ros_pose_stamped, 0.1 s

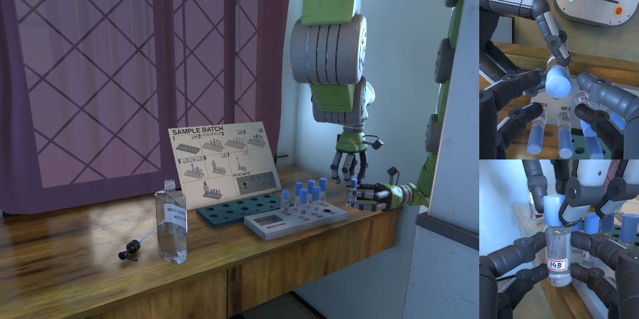R 316 -165 849, 34 94 0, 94 -34 0, 19, tips 18 -17 145, 18 17 145, -18 17 145, -18 -17 145. L 332 -155 902, 0 1 -100, -17 98 1, 34, tips 18 25 147, 18 -25 147, -18 -25 147, -18 25 146. Base. Camera -331 592 1206, 85 -47 -25, -48 -88 1
right_pose: {position: {x: 0.3155, y: -0.1654, z: 0.8492}, orientation: {x: -0.580, y: -0.405, z: -0.578, w: 0.406}}
right_gripper: {position: 0.0186}
right_thumb: {thumb_x: 0.0184, thumb_y: -0.0174, thumb_z: 0.1452}
right_index: {index_x: 0.0184, index_y: 0.0172, index_z: 0.1448}
right_middle: {middle_x: -0.0184, middle_y: 0.0175, middle_z: 0.1447}
right_ring: {ring_x: -0.0184, ring_y: -0.0172, ring_z: 0.1454}
left_pose: {position: {x: 0.3319, y: -0.1550, z: 0.9023}, orientation: {x: 0.087, y: -0.996, z: -0.003, w: 0.002}}
left_gripper: {position: 0.0339}
left_thumb: {thumb_x: 0.0182, thumb_y: 0.0247, thumb_z: 0.1466}
left_index: {index_x: 0.0184, index_y: -0.0253, index_z: 0.1467}
left_middle: {middle_x: -0.0184, middle_y: -0.0248, middle_z: 0.1467}
left_ring: {ring_x: -0.0184, ring_y: 0.0248, ring_z: 0.1463}
base: {forward: 0.0000, left: 0.0000, turn_left: 0.000}

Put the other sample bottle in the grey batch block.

right_pose: {position: {x: 0.3155, y: -0.1653, z: 0.8493}, orientation: {x: -0.580, y: -0.405, z: -0.578, w: 0.406}}
right_gripper: {position: 0.0039}
right_thumb: {thumb_x: 0.0184, thumb_y: 0.0145, thumb_z: 0.1273}
right_index: {index_x: 0.0184, index_y: -0.0251, index_z: 0.1177}
right_middle: {middle_x: -0.0184, middle_y: -0.0259, middle_z: 0.1162}
right_ring: {ring_x: -0.0184, ring_y: 0.0266, ring_z: 0.1158}
left_pose: {position: {x: 0.3320, y: -0.1551, z: 0.9022}, orientation: {x: 0.087, y: -0.996, z: -0.003, w: 0.002}}
left_thumb: {thumb_x: 0.0182, thumb_y: 0.0252, thumb_z: 0.1465}
left_index: {index_x: 0.0184, index_y: -0.0259, index_z: 0.1470}
left_middle: {middle_x: -0.0184, middle_y: -0.0249, middle_z: 0.1467}
left_ring: {ring_x: -0.0184, ring_y: 0.0246, ring_z: 0.1463}
